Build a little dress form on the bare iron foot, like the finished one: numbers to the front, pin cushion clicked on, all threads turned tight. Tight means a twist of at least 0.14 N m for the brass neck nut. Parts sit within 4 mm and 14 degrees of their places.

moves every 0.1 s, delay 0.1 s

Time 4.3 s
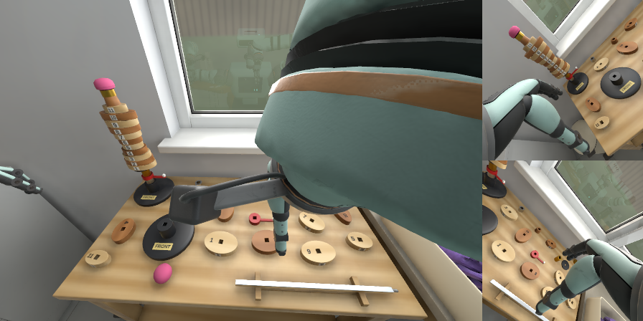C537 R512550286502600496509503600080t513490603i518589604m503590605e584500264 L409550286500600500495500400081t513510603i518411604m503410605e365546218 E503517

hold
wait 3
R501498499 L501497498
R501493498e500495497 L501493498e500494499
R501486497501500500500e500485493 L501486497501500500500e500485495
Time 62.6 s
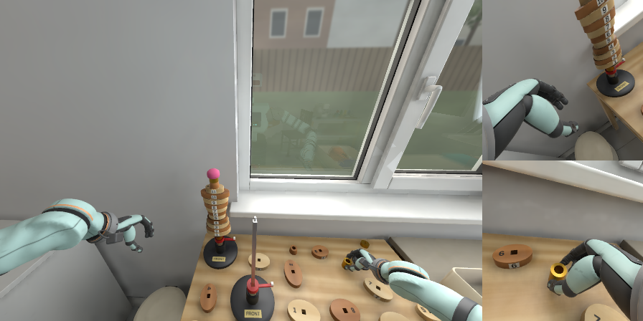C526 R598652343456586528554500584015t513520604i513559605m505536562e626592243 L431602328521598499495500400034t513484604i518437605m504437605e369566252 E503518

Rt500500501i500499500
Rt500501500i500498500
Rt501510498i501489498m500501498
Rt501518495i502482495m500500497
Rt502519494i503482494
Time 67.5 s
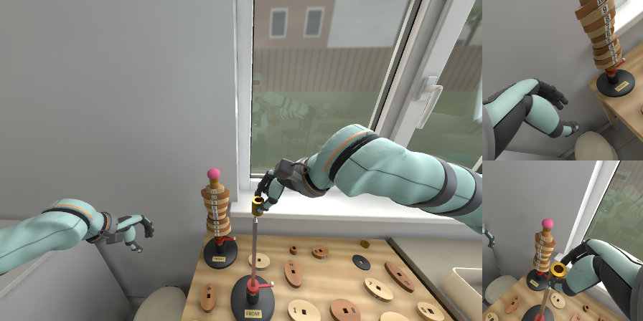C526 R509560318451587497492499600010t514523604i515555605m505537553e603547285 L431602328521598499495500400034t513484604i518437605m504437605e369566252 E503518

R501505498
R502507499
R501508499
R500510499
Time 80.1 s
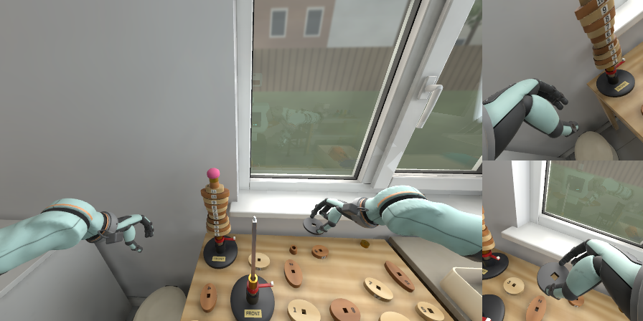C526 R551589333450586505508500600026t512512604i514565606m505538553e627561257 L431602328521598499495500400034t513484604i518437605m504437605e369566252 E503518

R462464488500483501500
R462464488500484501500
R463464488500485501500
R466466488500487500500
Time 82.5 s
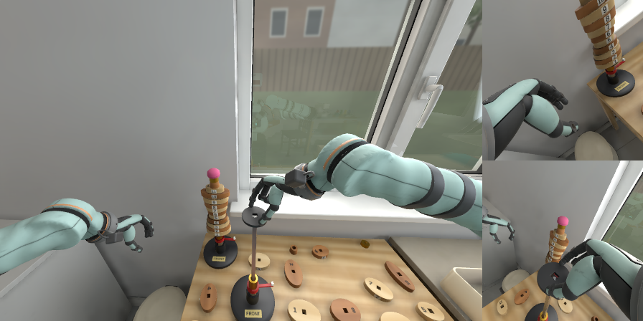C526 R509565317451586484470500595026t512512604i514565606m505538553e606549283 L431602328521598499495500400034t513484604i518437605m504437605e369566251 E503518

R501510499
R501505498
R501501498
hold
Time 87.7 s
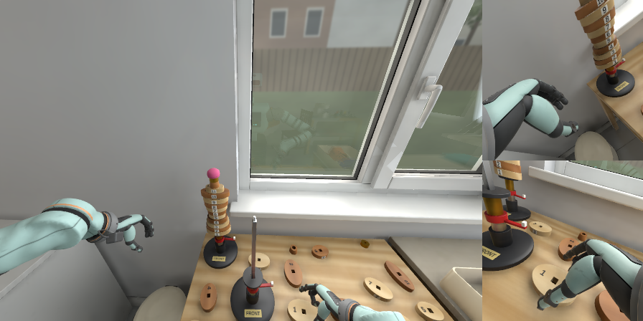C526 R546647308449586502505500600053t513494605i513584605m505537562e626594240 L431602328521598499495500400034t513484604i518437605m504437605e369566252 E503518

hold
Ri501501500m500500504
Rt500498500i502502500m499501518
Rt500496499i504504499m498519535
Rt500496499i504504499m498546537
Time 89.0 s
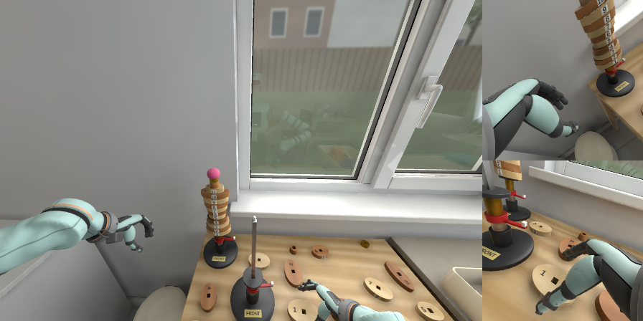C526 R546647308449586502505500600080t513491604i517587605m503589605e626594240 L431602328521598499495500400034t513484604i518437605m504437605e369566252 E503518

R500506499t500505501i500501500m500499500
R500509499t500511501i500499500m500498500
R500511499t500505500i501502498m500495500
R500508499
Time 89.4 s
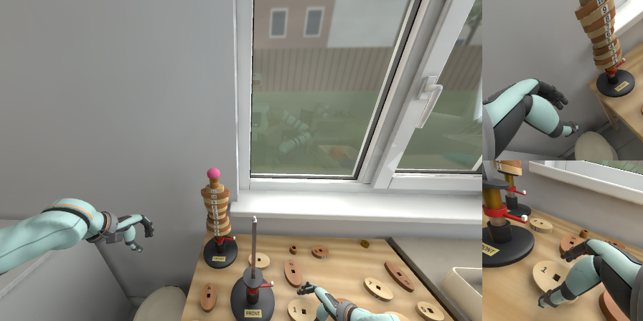C526 R546651308449586502505500600072t513499605i517582606m503585605e625596239 L431602328521598499495500400034t513484604i518437605m504437605e369566252 E503518

R501505500i500499499m500495500
Rt500501500i500499500m500499500
R500499499t500506500i500496501m500498500
Rt500503500i500497500m500497500
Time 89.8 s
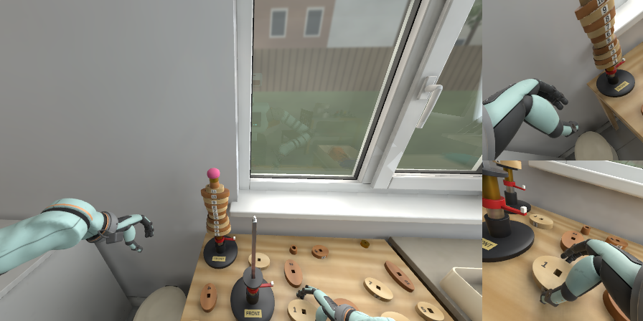C526 R546654308449586502505500600066t513501605i518580605m503579605e624598239 L431602328521598499495500400034t513484604i518437605m504437605e369566252 E503518

R500499499t500504500i500496500m500495500
Rt500504500m500495500
Ri500496500m500495500
Rt500499500i500496500m500500501
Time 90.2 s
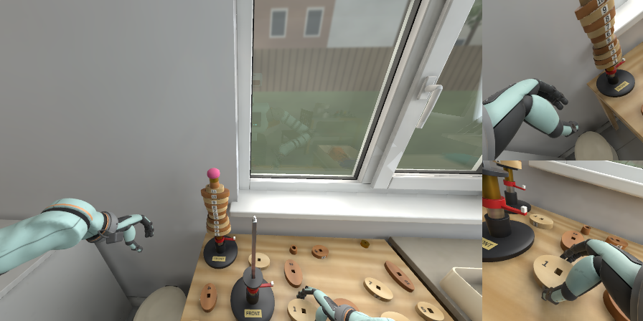C526 R546654308449586502505500600057t513506605i518576606m503575605e624598239 L431602328521598499495500400034t513484604i518437605m504437605e369566252 E503518

Rt499500500i500501500
Rt500509500i500497500m500498500
Rt501518499i500492500m500495499
Rt502522498i500487500m500492499
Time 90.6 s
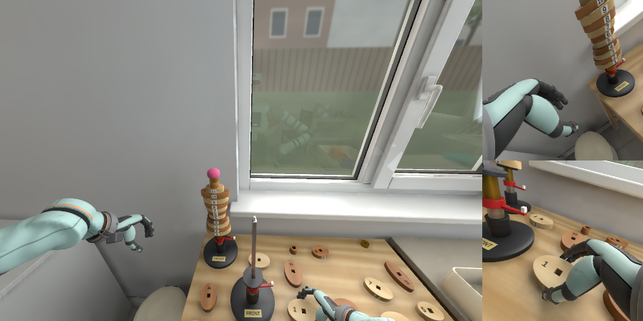C526 R546654308449586502505500600056t513507605i518575605m503575606e624598239 L431602328521598499495500400034t513484604i518437605m504437605e369566252 E503518

hold
Rt501521497i499486499m500491499
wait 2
R500484499
R499468500
R495455503
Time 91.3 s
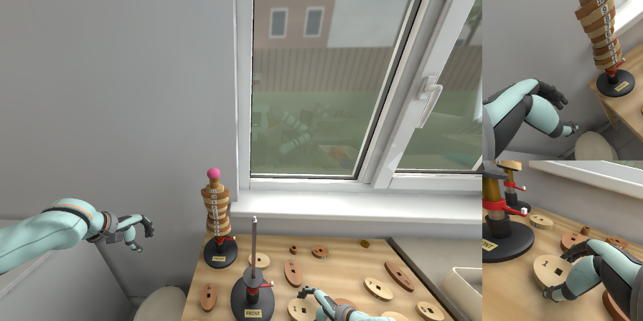C526 R546651308448586502505500600053t513508605i517574605m503574605e625597239 L431602328521598499495500400034t513484604i518437605m504437605e369566252 E503518

R490446506500499500500
R485441509500498500500e501472528
R481441511500497500500e497472533
R479441512500497500500e494473534
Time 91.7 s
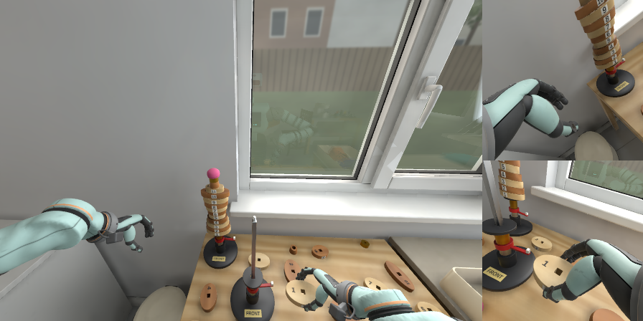C526 R542629311449586502504500600053t513508605i517574605m503574605e627586247 L431602328521598499495500400034t513484604i518437605m504437605e369566252 E503518

R479440512500497501500e491473534
R481439510500497501500e491470531
R483439508500497500500
R484438506500497500500
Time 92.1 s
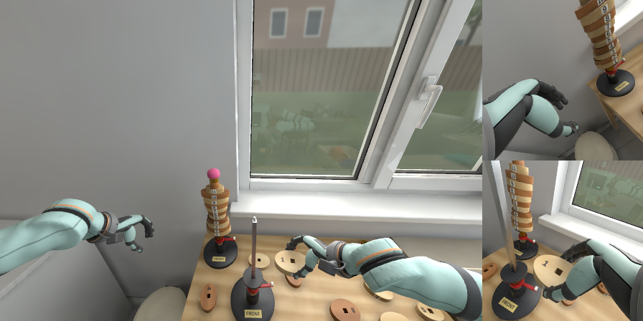C526 R533604316449586500499500600053t513508605i517574605m503574605e624574262 L431602328521598499495500400034t513484604i518437605m504437605e369566252 E503518

R485437504500497501500
R485437503501497501500
R485440503501497500500
R487451502500498500500
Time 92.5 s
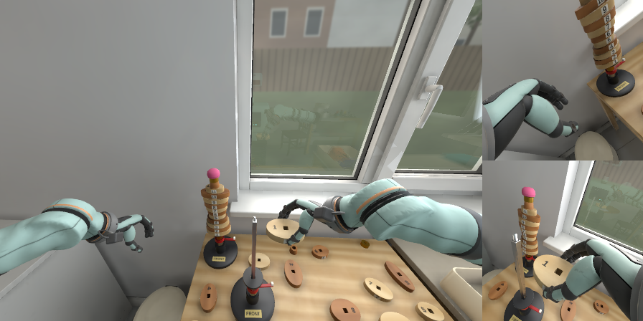C526 R526577319449586498495500600053t513508605i517574605m503574605e618558271 L431602328521598499495500400034t513484604i518437605m504437605e369566252 E503518

R491464501
R496479500
hold
hold
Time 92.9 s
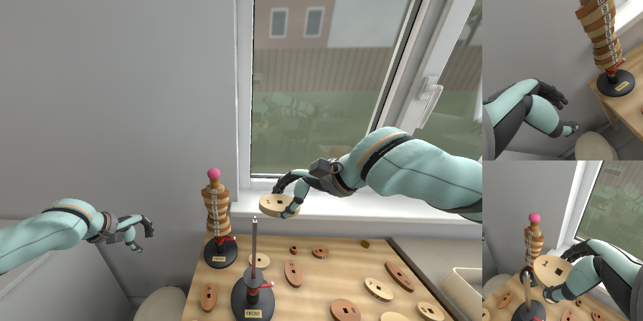C526 R522561320449586496493500600053t513508605i517574605m503574605e614548276 L431602328521598499495500400034t513484604i518437605m504437605e369566252 E503518

hold
hold
R493499497500499500500
R485500495
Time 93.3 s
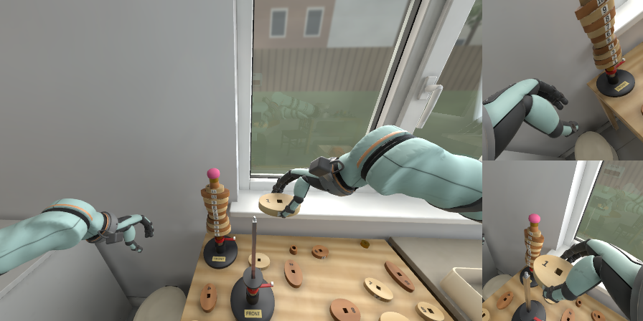C526 R522561320449586497493500600053t513508605i517574605m503574605e613548276 L431602328521598499495500400034t513484604i518437605m504437605e369566252 E503518

R479500494501499500500
R477500494501499500500
R480501494
R485501495500499500500
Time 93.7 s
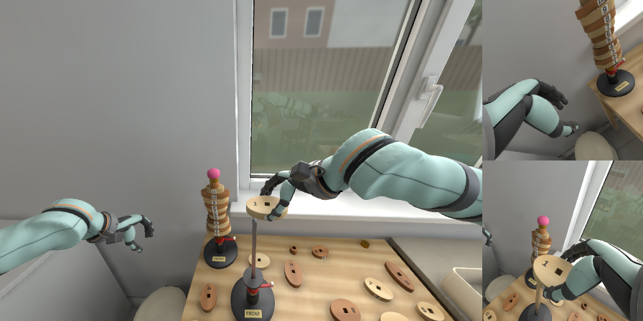C526 R513561318449586496492499600053t513508605i517574605m503574605e608547281 L431602328521598499495500400034t513484604i518437605m504437605e369566252 E503518

R490501496
R494501497
R498503498
R501505498
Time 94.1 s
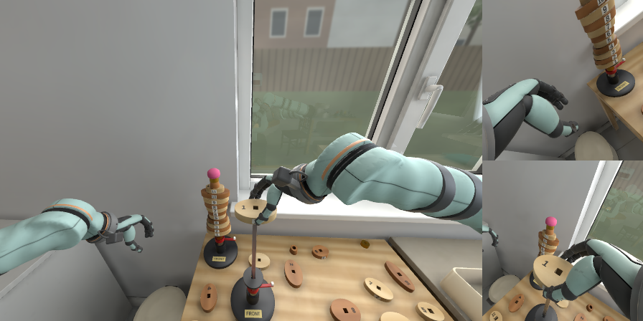C526 R508562317449586496491500600053t513508605i517574605m503574605e604546284 L431602328521598499495500400034t513484604i518437605m504437605e369566252 E503518

R501506498
R501508499
R501510499
R501510498
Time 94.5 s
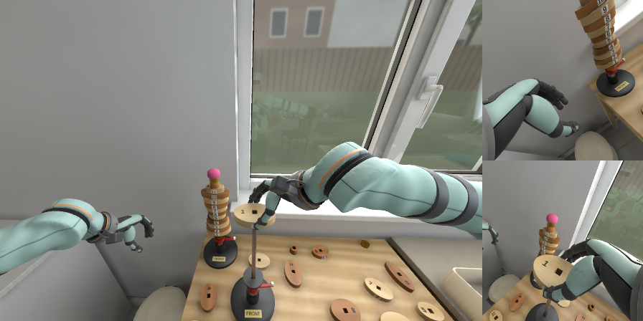C526 R508566317449586496491499600053t513508605i517574605m503574605e604549285 L431602328521598499495500400034t513484604i518437605m504437605e369566252 E503518

R501506499
hold
hold
hold
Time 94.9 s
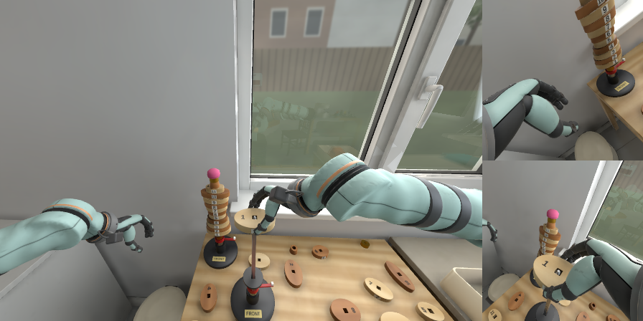C526 R508569317449586496491500600053t513508605i517574605m503574605e604551285 L431602328521598499495500400034t513484604i518437605m504437605e369566252 E503518

R501511498e500514501
R501525498
R501533498
R501536498
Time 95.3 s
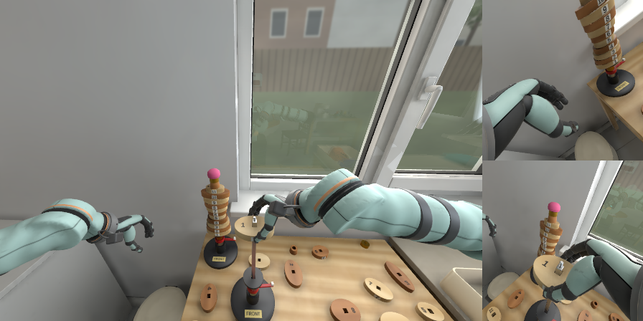C526 R508577317449586496491499600053t513508605i517574605m503574605e605556285 L431602328521598499495500400034t513484604i518437605m504437605e369566252 E503518

R500537497
R501538498
R501538498
R500539497
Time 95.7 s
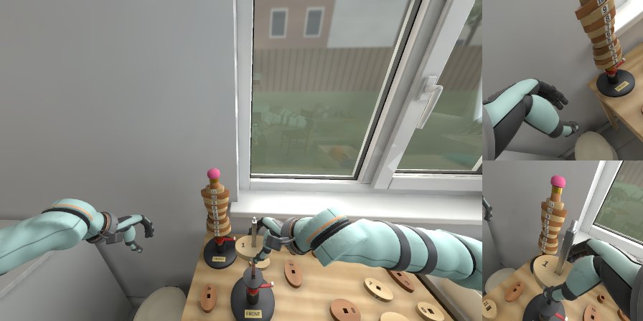C526 R508594316449586496491500600053t512508605i517574605m503574605e605568283 L431602328521598499495500400034t513484604i518437605m504437605e369566252 E503518

R500538497
R501538497
R500535497
R500532496
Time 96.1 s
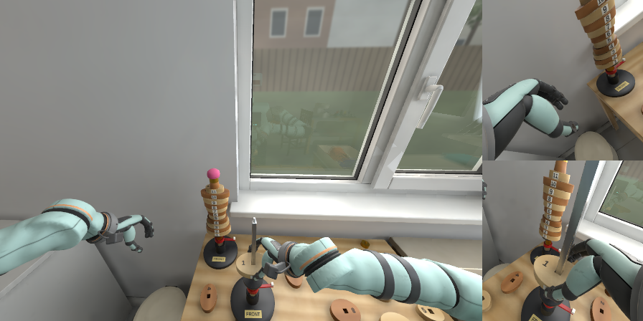C526 R508611316449586496491499600053t512509605i517575605m503575605e606581279 L431602328521598499495500400034t513484604i518437605m504437605e369566251 E503518

R500525496
R500519496t501514498i500488500m500492499
R499510497t500504500i500495501m500497500
Rt500499500i500499500m500499500
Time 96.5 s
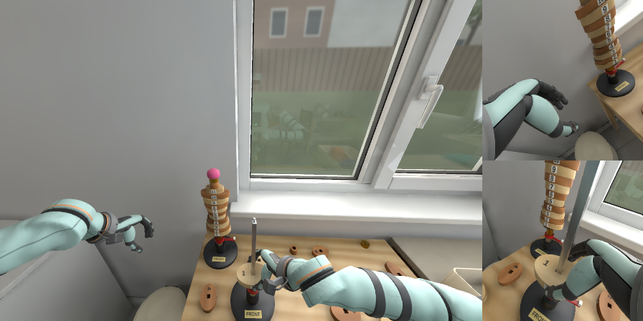C526 R508622316449586496491499600054t512510604i518577605m503577605e605590276 L431602328521598499495500400034t513484604i518437605m504437605e369566251 E503518

R500499497t500498500i499500500m500500501
Rt500497500i500501500m500501500
Rt500496500
Rt501492500i500503500m500503500
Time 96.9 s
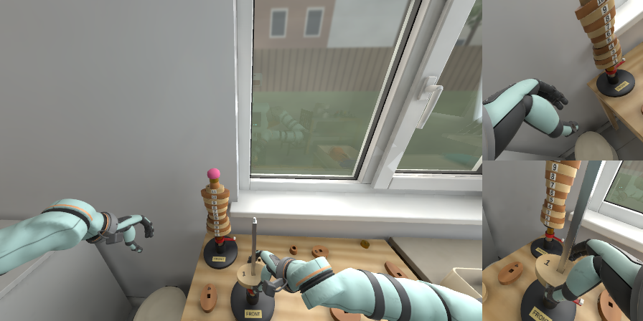C526 R508622315449586496491499600059t511507604i517580605m503580605e605590276 L431602328521598499495500400034t513484604i518437605m504437605e369566251 E503518

Rt501487500i500506501m501509500
Rm501510500
Ri500504500m501505500
Ri500499500m500499500
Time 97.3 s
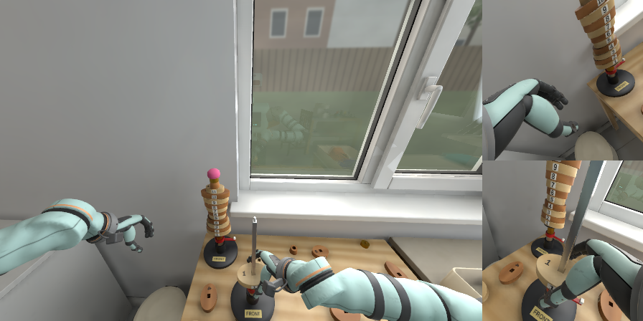C526 R508622315449586496491500600080t512495605i517586605m503589605e605590276 L431602328521598499495500400034t513484604i518437605m504437605e369566252 E503518

Rm500495500
Ri500498500
hold
hold
R507487499m500501500
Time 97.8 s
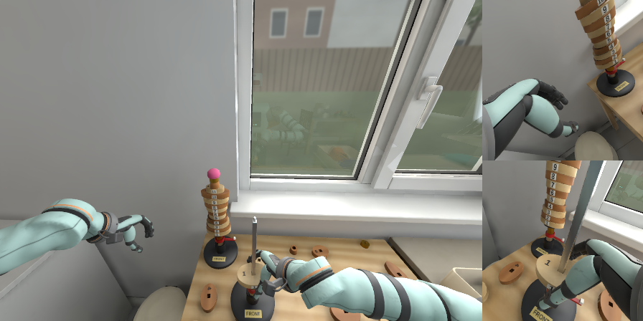C526 R508622315449586496491500600078t512494604i517584605m504584605e605590276 L431602328521598499495500400034t513484604i518437605m504437605e369566252 E503518

R514479500
R525497499500505500500
R534522498500511501500
R534534497500519502500
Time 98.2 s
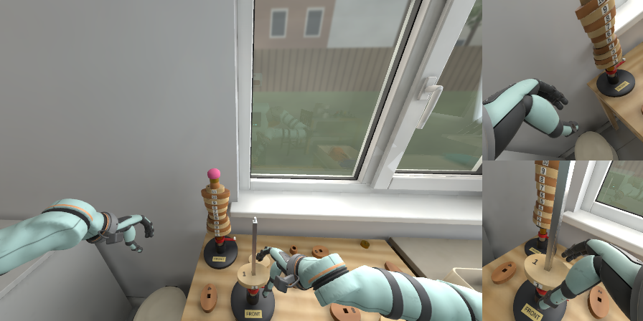C526 R516621316449586498496499600078t512494604i517584605m504585605e610587273 L431603328521598499495500400034t513484604i518437605m504437605e369566252 E503518

R531536496500525503500
R530532496501528503500
R530527496501529502500e498530471
R530523498501529502500e495526474
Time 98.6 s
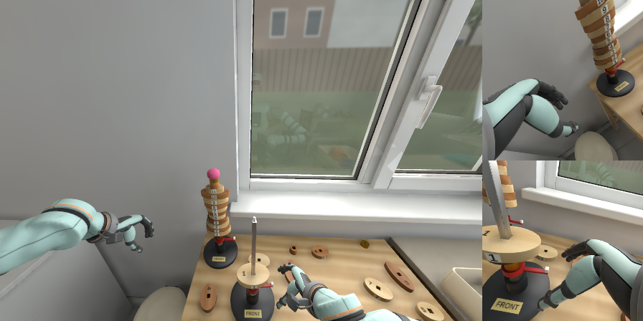C526 R530635315448584518533500594078t512494604i517584605m504585605e614599258 L431602328521598499495500400034t513484604i518437605m504437605e369566252 E503518

R530520501502529502500e492526476
R528517508502529502500e484532477
R525514516502529502500e471541476
R517510527503528502500e452546482
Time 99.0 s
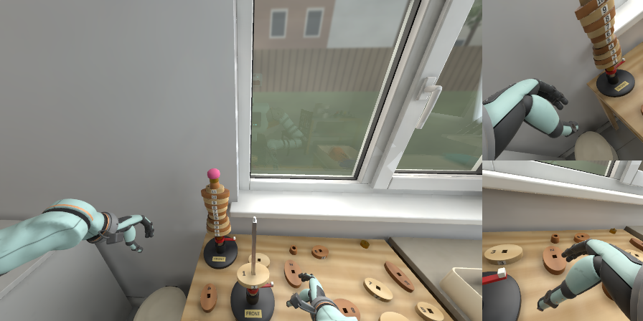C526 R543644319458581540569500572078t512494604i517584605m504585605e611611248 L431602328521598499495500400034t513484604i518437605m504437605e369566252 E503518

R509507535503527501500e438543494
R502503534502523501500e436532504
R497501528501518501500e445520508
R496499516501510500500e467509507
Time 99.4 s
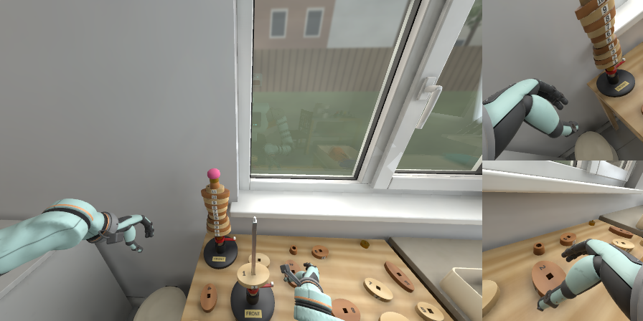C526 R547647333473579555590501543078t512494604i517584605m504585605e588628244 L431603328521598499495500400034t513484604i518437605m504437605e369566252 E503518

Re488503503
hold
hold
hold
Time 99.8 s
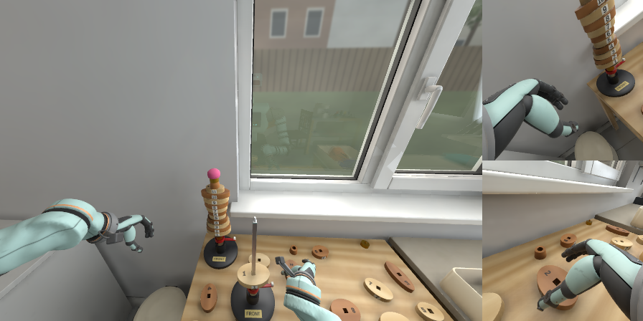C526 R546647336477579557593500538078t512494604i517584605m504585605e580631245 L431602328521598499495500400034t513484604i518437605m504437605e369566252 E503518

hold
R500499500
hold
R501499500
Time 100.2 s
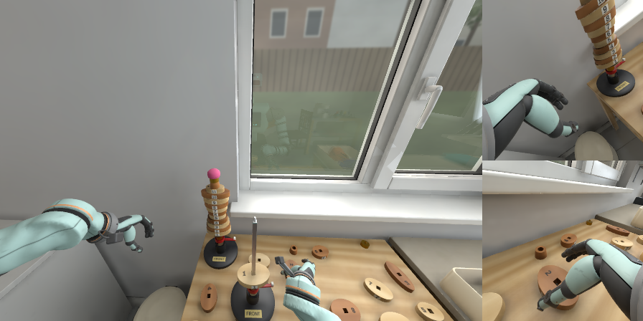C526 R546647336477579557593500538078t512494604i517584605m504585605e580631245 L431602328521598499495500400034t513484604i518437605m504437605e369566252 E503518

hold
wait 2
R501503499t500501500m500499500
R501509498t500503500i500497500m500497500
R501512498t500503501i500497501m500499500
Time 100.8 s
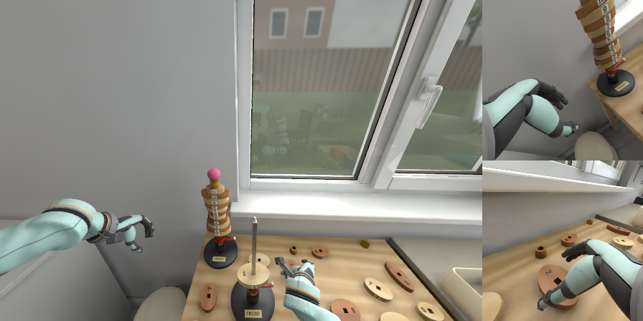C526 R546649336477579557593500538077t512494604i517584605m504585605e580631245 L431602328521598499495500400034t513484604i518437605m504437605e369566252 E503518

R501512499t500509501i500493501m500497500
R501509499t500504500i500497500m500496500
R501505499t500503500i500498500m500499500
R501502499t500509500i500494500m500496500
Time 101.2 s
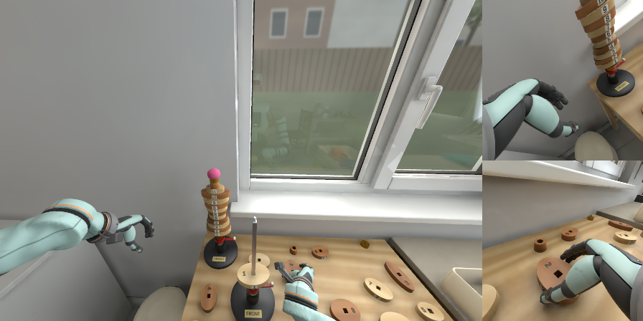C526 R546654336477579557593500538066t513501605i517578606m504581605e580631244 L431602328521598499495500400034t513484604i518437605m504437605e369566252 E503518

Rt500498500i500501500m500499500
Rt500505500i500496500m500496500
Rt501511500i500492500m500495500
Rt501518499i500488500m500493500
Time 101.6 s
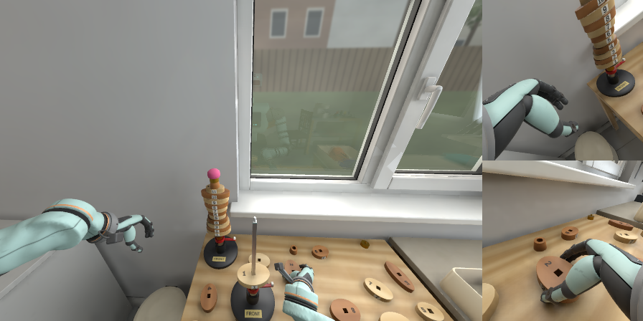C526 R546654336477579557593500538061t512504605i517576606m504579605e581631244 L431602328521598499495500400034t513484604i518437605m504437605e369566252 E503518

R500499499i500489500
Rt501518498i500485499m500494499
Ri499484499m500494499
hold
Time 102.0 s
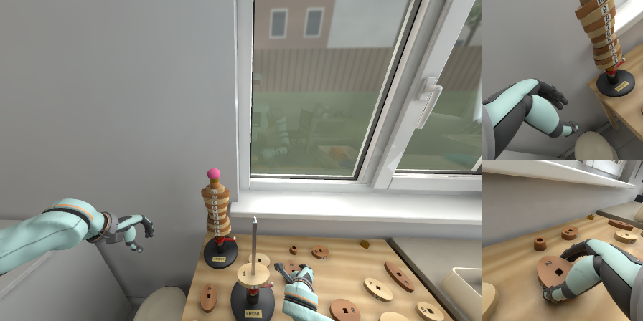C526 R546654336477579557593500538056t512507605i518576606m504575605e581631244 L431602328521598499495500400034t513484604i518437605m504437605e369566252 E503518

Rt502518498
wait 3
R501499499
hold
hold
R501484499500498500500e504498503
R501467499500495500500e507496505
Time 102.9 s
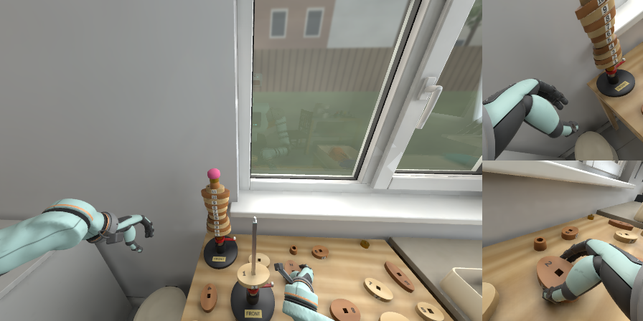C526 R546654336477579557593500538055t512506605i518575605m504574605e581631244 L431602328521598499495500400034t513484604i518437605m504437605e369566252 E503518

R499453498500487500500e515492507
R497445497500479500500e524487511
R493443496500473500500e529482515
R490445496500470500500e530478518
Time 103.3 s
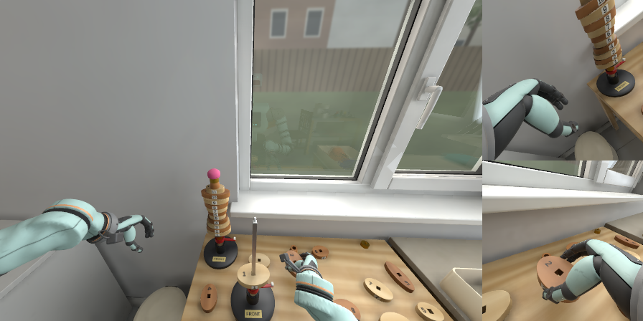C526 R545636335466579551584500555055t512506605i517575605m504574605e587628247 L431603328521598499495500400034t513484604i518437605m504437605e369566252 E503518

R488449496500469500500e529474521
R486452495500469501500e527471522
R485453495500470501500e523469524
R484453496500470501500
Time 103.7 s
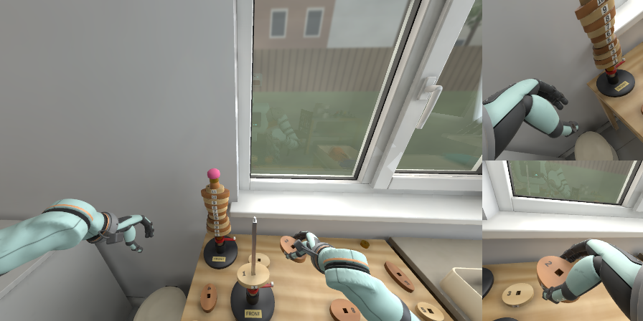C526 R539614333447579531551500586055t512506605i517575605m504574605e599617256 L431603328521598499495500400034t513484604i518437605m504437605e369566252 E503518

R482453497500469501500
R481451497500469501500
R480448497500470501500
R479446496500471501500e493463533
